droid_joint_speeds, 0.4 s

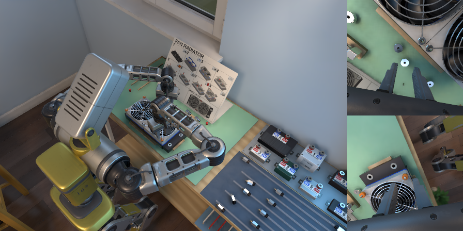R joints 97 31 -91 118 97 -89 11, 348 -73 913, 0 0 -100, -97 25 0, 31. L joints 89 14 -94 65 -89 86 -101, 538 65 849, -1 0 -100, -46 89 0, 31. Torso joints 336. Base. Camera -138 -571 1938, 46 41 -79, 66 -75 0

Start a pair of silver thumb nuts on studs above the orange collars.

[0.00, 0.00, 0.00, 0.00, 0.00, 0.00, 0.00, 0.72, -0.05, -0.01, -0.02, -0.02, -0.03, -0.05, -0.01, 0.72, 0.000, 0.000, 0.000, 0.000]
